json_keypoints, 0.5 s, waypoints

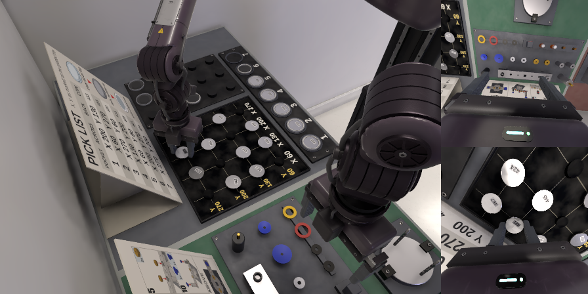R 500 -148 26, 0 0 -100, -73 69 0, 39. L 417 287 236, 0 0 -100, 0 100 0, 110. Base. Camera 658 396 742, -28 -55 -79, -88 47 -2
{"right": {"points": [500.4, -147.7, 145.8, 521.6, -168.0, 25.8, 478.9, -127.8, 25.7]}, "left": {"points": [417.5, 287.1, 356.0, 417.2, 351.8, 235.8, 417.3, 221.8, 236.2]}, "base": [0.0, 0.0, 0.000]}

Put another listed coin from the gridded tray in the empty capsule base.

{"right": {"points": [453.8, -180.0, 177.2, 473.0, -198.3, 57.3, 434.6, -162.2, 57.2]}, "left": {"points": [417.6, 286.7, 356.0, 417.4, 351.6, 235.9, 417.4, 221.6, 236.1]}, "base": [-0.1, -0.2, 0.000]}
